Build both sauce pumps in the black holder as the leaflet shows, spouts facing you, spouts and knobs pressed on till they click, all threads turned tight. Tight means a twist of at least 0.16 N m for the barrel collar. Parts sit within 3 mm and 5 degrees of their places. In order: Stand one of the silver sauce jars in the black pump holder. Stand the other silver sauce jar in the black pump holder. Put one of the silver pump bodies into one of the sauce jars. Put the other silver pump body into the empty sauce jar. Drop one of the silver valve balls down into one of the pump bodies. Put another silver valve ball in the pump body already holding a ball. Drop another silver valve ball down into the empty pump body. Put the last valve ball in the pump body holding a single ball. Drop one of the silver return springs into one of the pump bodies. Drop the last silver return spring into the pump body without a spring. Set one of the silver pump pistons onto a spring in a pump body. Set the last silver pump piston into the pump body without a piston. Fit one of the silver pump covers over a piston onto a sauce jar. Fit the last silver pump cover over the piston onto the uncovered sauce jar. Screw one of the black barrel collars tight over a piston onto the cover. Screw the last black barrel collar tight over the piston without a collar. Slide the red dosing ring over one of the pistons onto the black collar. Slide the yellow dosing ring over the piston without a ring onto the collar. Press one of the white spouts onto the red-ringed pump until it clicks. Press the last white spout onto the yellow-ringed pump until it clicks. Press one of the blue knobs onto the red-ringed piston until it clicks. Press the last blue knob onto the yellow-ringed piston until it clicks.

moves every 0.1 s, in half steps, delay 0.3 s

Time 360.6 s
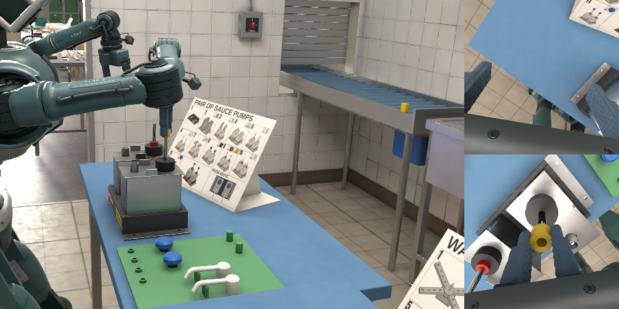C516 R459591608500600500482500402021e465545533 L410578706511599511570500429107e336553712

R500532500
R500546500
R500552500500500500529
R500550500
R500542500
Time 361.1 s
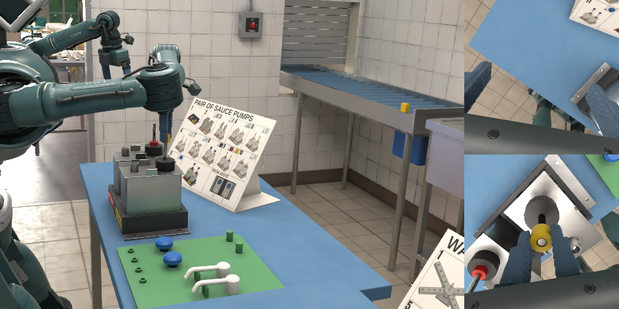C516 R460595608500600500482500402021e465546533 L410579706511599511570500429107e336553712

R500530500
R500518500
hold
R500502500
hold
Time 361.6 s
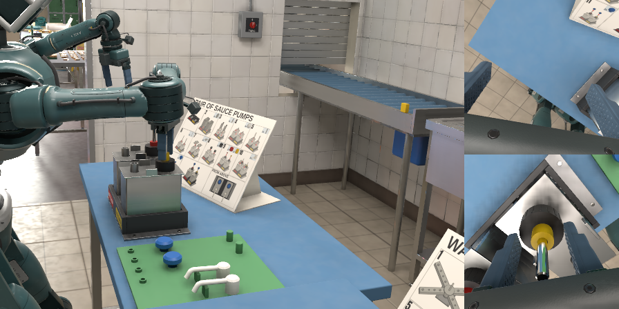C516 R459606608500600500482500402050e466553532 L410579706511599511570500429107e336553712

R500496500
R500480500
R500458500
R500436500
R502422498
R513432487
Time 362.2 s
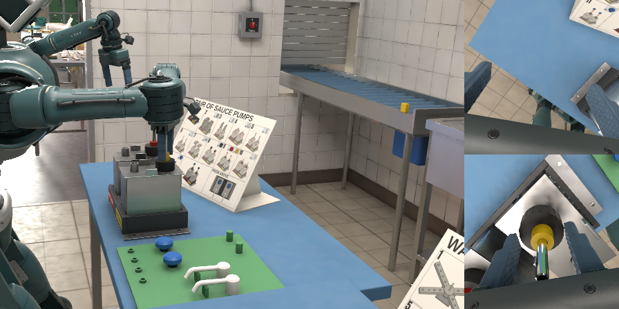C516 R459605608500600500482500402050e466552532 L410579706511599511570500429107e336553712

R530454473
R550486453500498500500
R560514436500496500500
R562534426
R557544423500498500500
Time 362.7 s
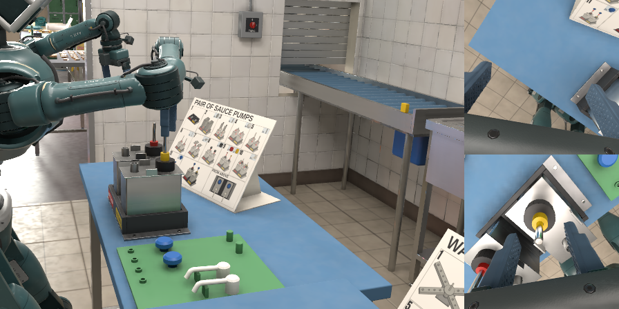C516 R463589605500600500482500402050e465545530 L410579706511599511570500429107e336553712

R551552421500496500500e489522427
R547554421
R541556420498498500500
R539558418498498500500
R535558419500496500500
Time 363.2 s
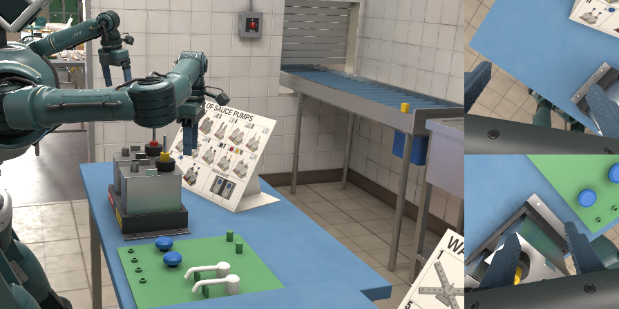C516 R479597585500600501485501401050e464550511 L410579706511599511570500429107e336554712

R533558419
R533562417500498498500
R531562417500498498500
R529562417500498500500
R529562419500498500500
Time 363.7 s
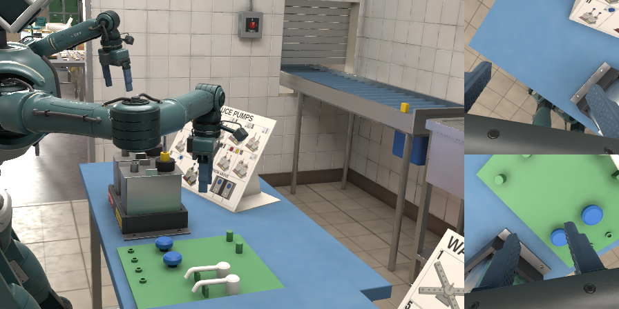C516 R489613563499600500488500401050e458558494 L410578706511599511570500429107e336554712

R529560423498496500500
R528554429
R523542446
R517530462
R509514483
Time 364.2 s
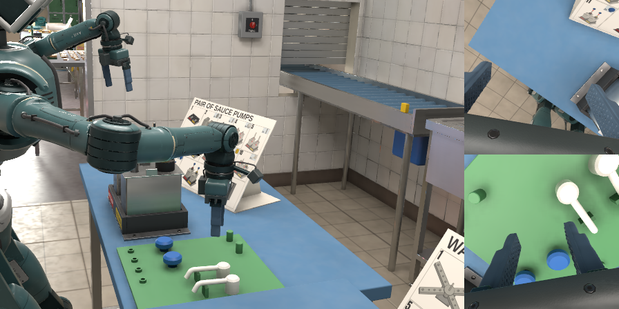C516 R497630541500600500490500400050e451564482 L410578706511599511570500429107e336554712

R502504496
hold
hold
R500516500500496500500e502500504
R498532502500494500500e502500504
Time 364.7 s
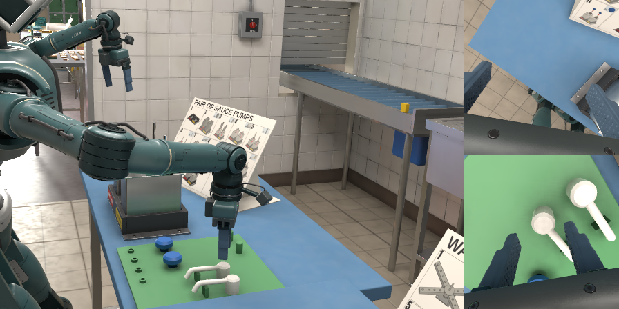C516 R501637532500600500491500400050e449566480 L410579706511599511570500429107e336554712

R498540502e505510508
R500540502e503514506
R500538500
R500532500
R500518500
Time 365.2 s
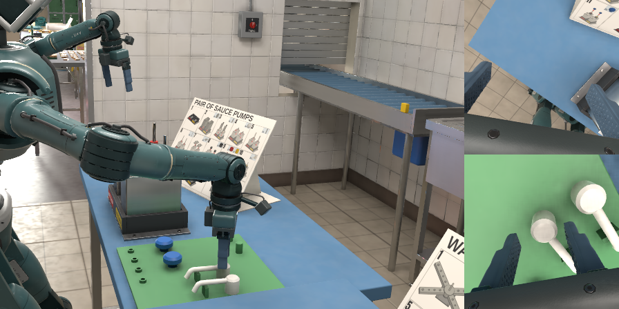C516 R501644532500600500493500400050e450567481 L410579706511599511570500429107e336553712

R500506500
hold
R500500500500500498469
hold
hold
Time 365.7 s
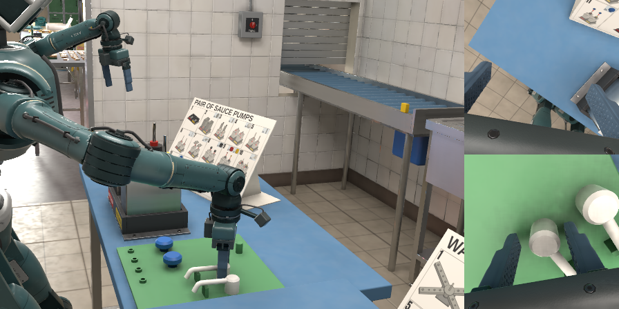C516 R501650532500600500493500400050e450570482 L410578706511599511570500429107e336553712

hold
hold
hold
hold
hold
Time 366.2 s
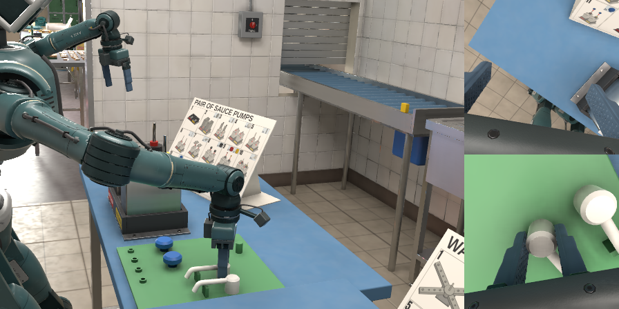C516 R501650532500600499493500400030e450570482 L410578706511599511570500429107e336553712

R500484502
R500466502
R498450504
R495442509502500502500
R482434522
R468430541
R455432558
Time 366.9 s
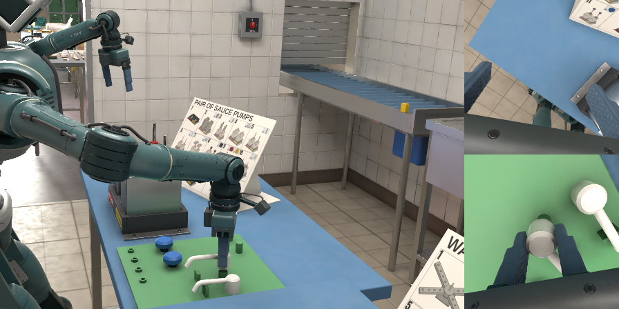C516 R501642533501600500494500400030e450567481 L410579706511599511570500429107e336553712

R448440567
R444448571
R442452572
R440454574500502500500e525478534
R440458574
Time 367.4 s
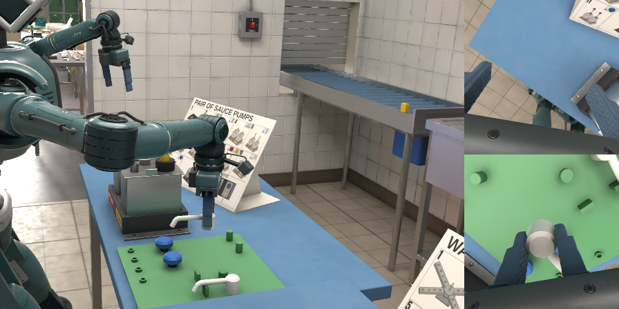C516 R490624547500600500494500400030e451562481 L410579706511599511570500429107e336553712

R439460576
R439462576500500502500
R439464576
R439466578
R441466580
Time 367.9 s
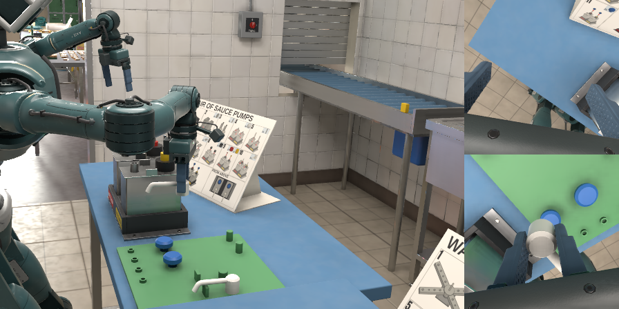C516 R473612567501600500493500400030e457558491 L410578706511599511570500429107e336554712

R443468581
R443470583500502500500e518476587
R443472583e512474589
R445474585e505478596
R448476589e499480597
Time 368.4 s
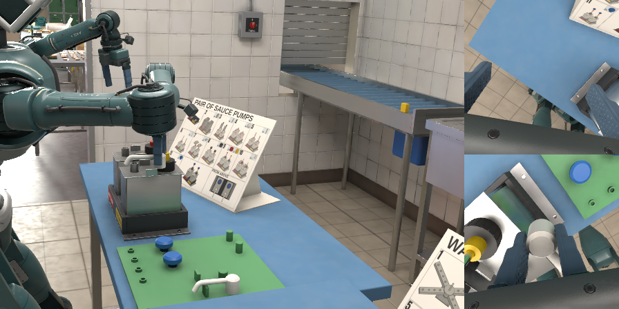C516 R456603589500600500492500400030e464553511 L410578706511599511570500429107e336553712

R450480591
R452484591
R456490594502502500500
R460496594
R468510585
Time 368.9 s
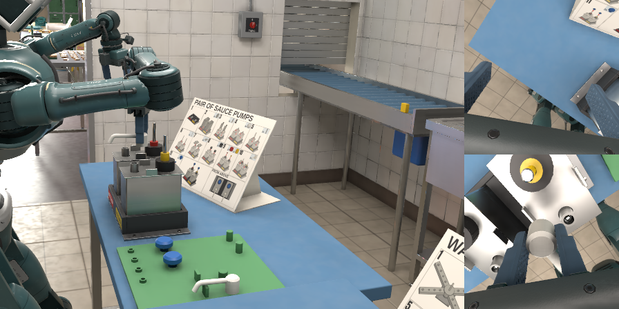C516 R442596613500600499492499400030e465547539 L410578706511599511570500429107e336553712

R476526570
R488536541
R495536516
R500522502
hold
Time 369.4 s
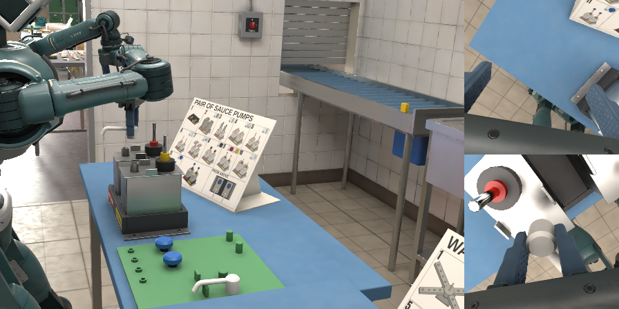C516 R432599635500600499490499400030e458547563 L410579706511599511570500429107e336553712

hold
R502500500
R498500500
R486504501
R472508503
R476512502
R486516503
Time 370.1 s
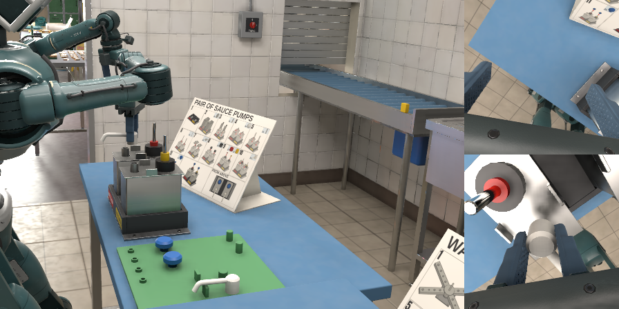C516 R432603636500600500490500400030e457550564 L410579706511599511570500429107e336553712

R494516503
R498514500
R500508498
hold
hold
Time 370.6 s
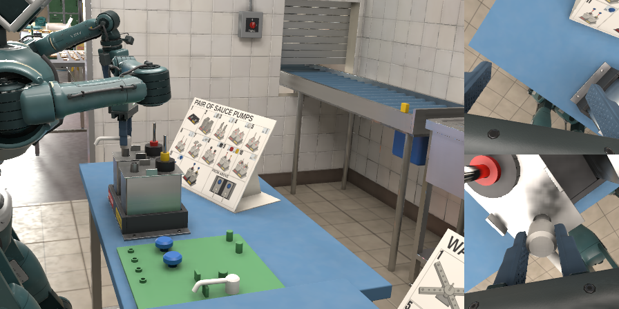C516 R427606636500600500491500400030e456551567 L410579706511599511570500429107e336553712

R500502498
R500496498
hold
R500498500
R500504500
R500510500
R500508500
